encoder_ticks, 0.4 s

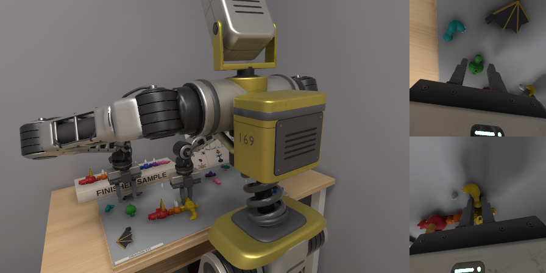R joints 72 5 -109 91 -109 71 -80, 335 45 29, -1 0 -100, -12 -99 0, 16. L joints 74 51 -98 99 -104 72 51, 429 247 68, -1 0 -100, 1 -100 0, 43. Torso joints 431. Base. Camera -405 377 516, 83 -48 -27, -51 -86 -4
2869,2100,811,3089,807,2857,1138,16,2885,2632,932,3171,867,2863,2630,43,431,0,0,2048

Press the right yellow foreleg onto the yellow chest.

2874,2102,814,3097,808,2861,1143,0,2885,2632,932,3170,867,2862,2629,43,431,0,0,2048
